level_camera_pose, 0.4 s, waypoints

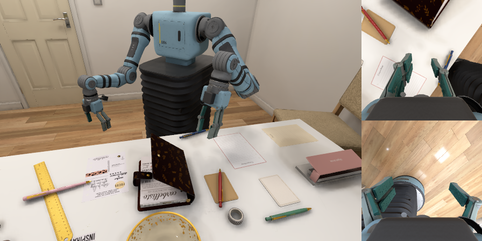R -415 551 817, 0 100 0, -85 0 53, 120. L 95 383 548, -19 96 -22, -71 2 71, 46. Camera 1212, 1 53 85, 100 -1 0
R396638454500600500415500553120 L524596387481596478429502571046

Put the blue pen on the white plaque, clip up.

L521602410477597488456500590046
